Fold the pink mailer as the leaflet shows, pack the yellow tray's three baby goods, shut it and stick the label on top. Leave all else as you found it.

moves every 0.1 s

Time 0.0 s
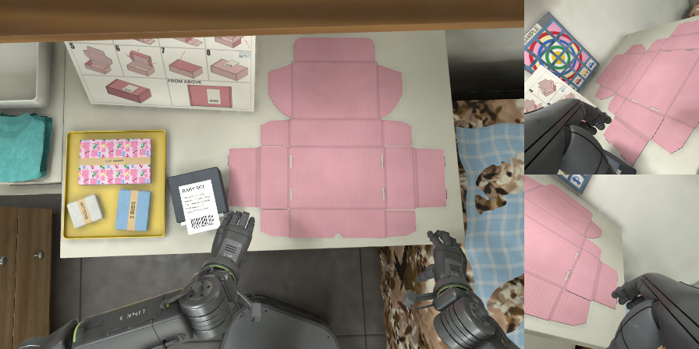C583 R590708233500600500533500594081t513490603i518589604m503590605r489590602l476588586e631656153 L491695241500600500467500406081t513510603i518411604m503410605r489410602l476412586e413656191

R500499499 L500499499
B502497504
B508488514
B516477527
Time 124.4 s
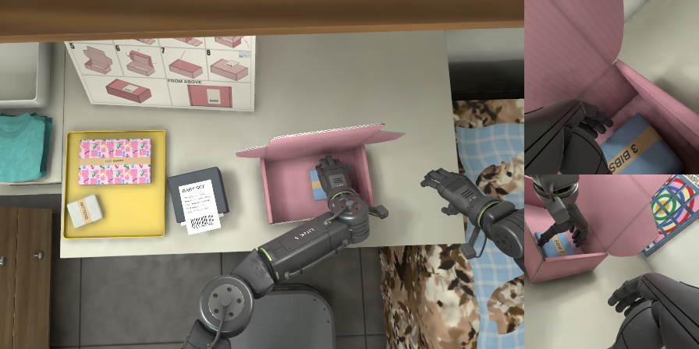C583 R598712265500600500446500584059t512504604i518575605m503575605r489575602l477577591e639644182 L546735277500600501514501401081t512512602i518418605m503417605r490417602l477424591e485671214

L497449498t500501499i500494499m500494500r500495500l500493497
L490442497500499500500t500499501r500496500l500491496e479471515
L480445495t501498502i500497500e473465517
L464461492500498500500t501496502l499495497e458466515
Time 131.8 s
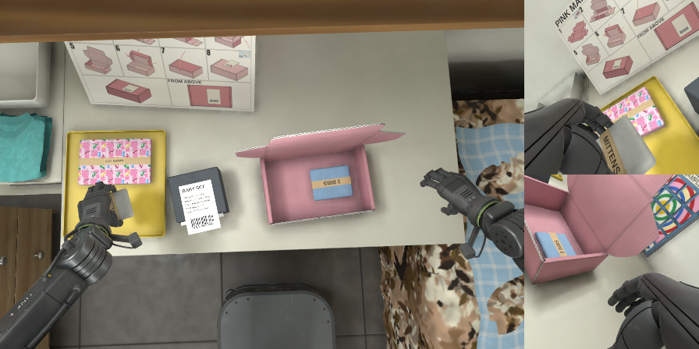C583 R598712266500600500446500584059t512504604i518575605m503575605r489575602l477577591e639644182 L424713260500600501529501404061t513497605i518424605m503424605r490423602l478430593e393641176

L563500502500506499500
L563499503500506500500e521498536
L563499503500506500500e524498538
L563499503500506500500e529499539
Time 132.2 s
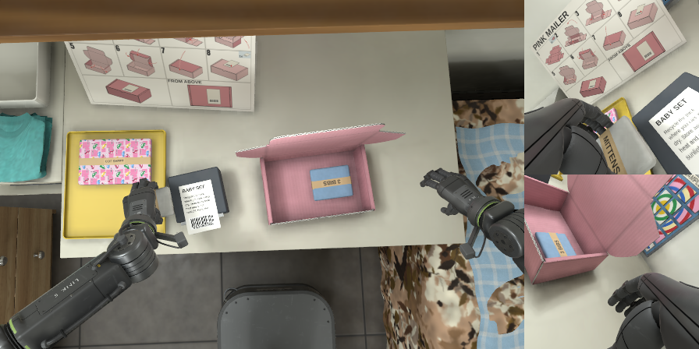C583 R597712265500600500446500584059t512504604i518575605m503575605r489575602l477577591e639645182 L444713261500600501523501403061t513497605i518424605m503424605r490423602l478430593e400641189

L563499502500505499500e531499538
L562500502500505499500e534501537
L562499504500504500500e538500537
L562501505500504500500e542503536
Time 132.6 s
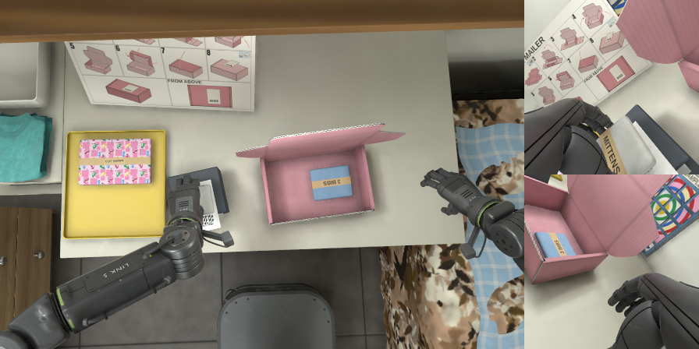C583 R598712266500600500446500584059t512504604i518575605m503575605r489575602l477577591e639644182 L469713263500600500516500401061t513497605i518424605m503424605r490423602l478429593e412641202

L562501506e545505534
L562501507e547507531
L562501507e551506529
L561502508e554507525
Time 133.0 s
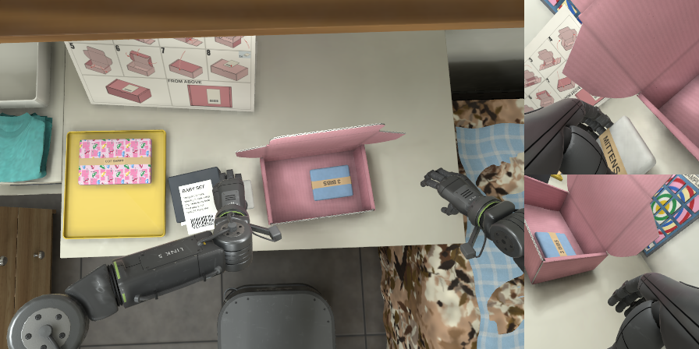C583 R598712266500600500446500584059t512504604i518575605m503575605r489575602l477577591e639644182 L491713266500600500514500401061t513497605i518424605m503424605r490423602l477429593e429643214

L561501508e554506521
L561502508e556509517
L561501508e557509513
L550501507
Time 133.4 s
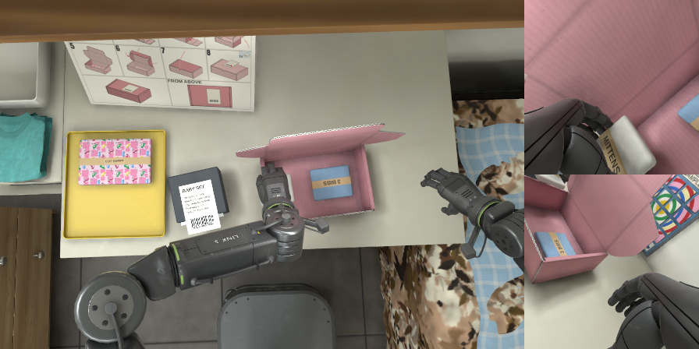C583 R598712266500600500446500584059t512504604i518575605m503575605r489575602l477577591e639644182 L511714269500600500514500401061t513497605i518424605m503424605r490423602l477429593e449645221

L529500503
hold
hold
hold
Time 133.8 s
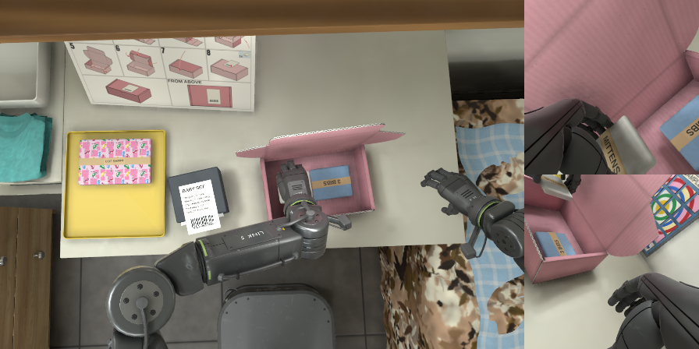C583 R598712266500600500446500584059t512504604i518575605m503575605r489575602l477577591e639644182 L521714271500600500514500401061t513497605i518424605m503424605r490423602l477428593e456647222

hold
hold
L499500499
L498500500
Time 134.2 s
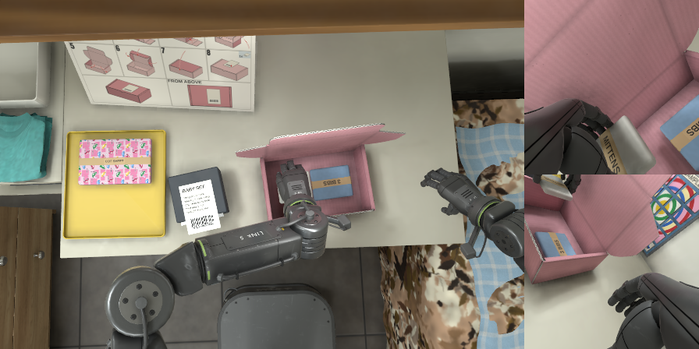C583 R598712266500600500446500584059t512504604i518575605m503575605r489575602l477577591e639644182 L521714271500600500514500401061t513497605i518424605m503424605r490423602l477428593e456647222

hold
hold
L498499499
hold
hold
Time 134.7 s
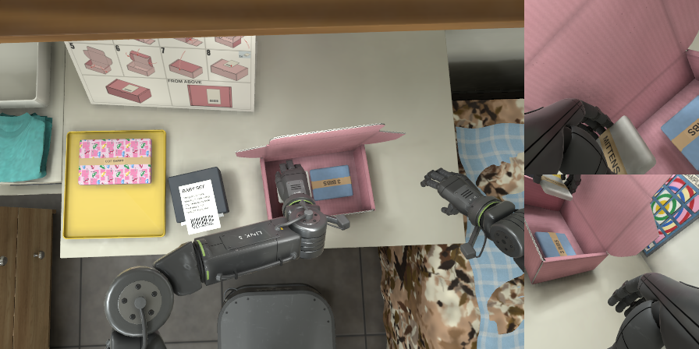C583 R598712266500600500446500584059t512504604i518575605m503575605r489575602l477577591e639644182 L521715271500600500514500401061t513497605i518424605m503424605r490423602l477428593e456647222

L499518500
L499538501
L500553501e514530498
L500553500
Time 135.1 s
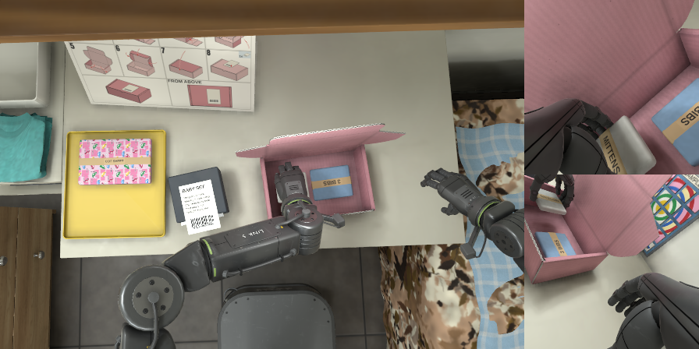C583 R598712266500600500446500584059t512504604i518575605m503575605r489575602l477577591e639644182 L521728272500600500514500401061t513497605i518424605m503424605r490423602l477428593e458653222

L499539499
L499524498
L498514499
L499510499
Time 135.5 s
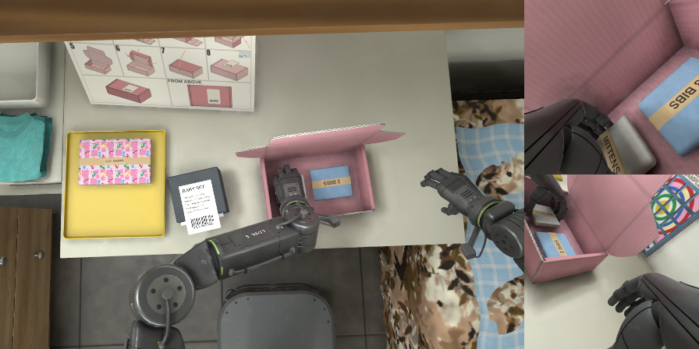C583 R598712265500600500446500584059t512504604i518575605m503575605r489575602l477577591e639644182 L521737272500600500514500401061t513497605i518424605m503424605r490423602l477428593e460660221

L499507499
hold
hold
hold
L499497499t500491500i499505500m500503500l499498499
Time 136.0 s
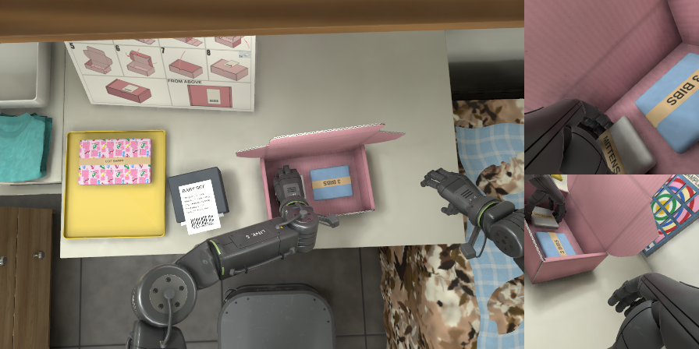C583 R598712266500600500446500584059t512504604i518575605m503575605r489575602l477577591e639644182 L521739272500600500514500401061t513497605i518424605m503424605r490423602l477428593e461661221

L499495499t500497500i500502500m500501500r500501500l500499500
L499494499t500501500i500499500m500499500r500499500
L499493499t500501500i500498500m500498500r500498500
L499488499t500501500i500498500m500498500r500497500l500498499
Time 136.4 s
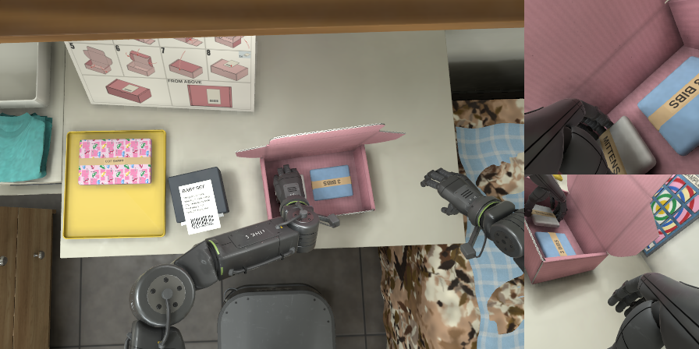C583 R598712266500600500446500584059t512504604i518575605m503575605r489575602l477577591e639644182 L521737272500600500514500401064t513499605i518423605m503423605r490422602l477428593e460660221

L500479499t500502500i500497500m500497500r500497500l500497499
L500464499t500504500i500496500m500495500r500495500l499493498e493478503
R496498499499502501500 L499449499i500496500l499491497e491469504
R479497498495510506500 L497440498500500499500t500503500l499492497e489464504
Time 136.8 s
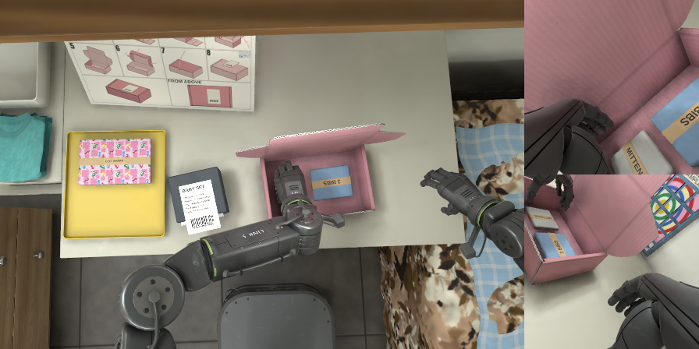C583 R598712266500600500446500584059t512504604i518575605m503575605r489575602l477577591e639644182 L521726272500600501514501401072t513503604i518418605m503418605r489417602l477423591e458653222

R460495497490519512500e492496516 L493439497499498498500l500495498e485464502
R446494497487525516500e494496514 L477452495497492491500l500497499e469465497
R442494497486528518500e487495522 L459469492494486483500e450476490
R441494497486529519500e486498524 L444487490493480477500e434493483
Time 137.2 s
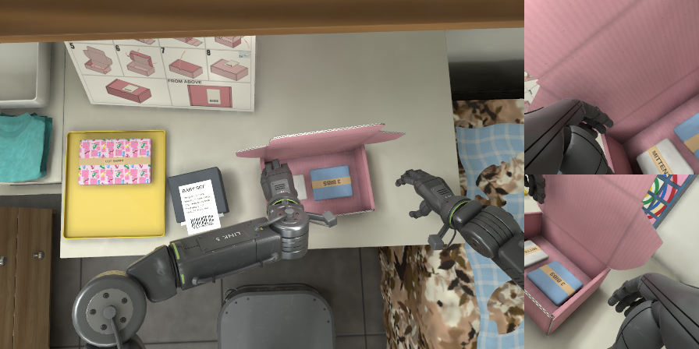C583 R579710264478597487474507596059t512504604i518575605m503575605r489575602l477577591e636643188 L512708270513599498525494403075t513504604i518417605m503417605r489417602l477418589e447641221

R441494496486529519500e485499525 L438498488492478474500
R441494496486529519500e484501525 L435505487492477473500
R442495495486529519500 L436507487491476473500
R443495495486529519500 L436506487491476473500
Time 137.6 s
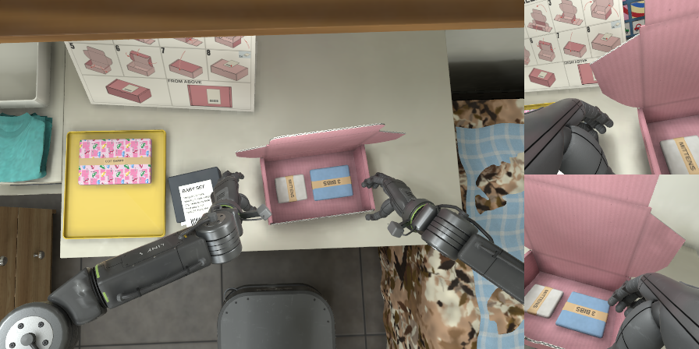C583 R557708263452586483506522597059t512504604i518575605m503575605r489575602l477577591e631643196 L491709266546589497546474415075t513504604i518417605m503417605r489417602l477418589e421645210

R443495495486529519500 L437504488492477474500
R443495495486529518500 L439497493492477474500
R442495494486529519500 L442489499492477474500
R441495495487529519500e472512526 L444480505492477473500
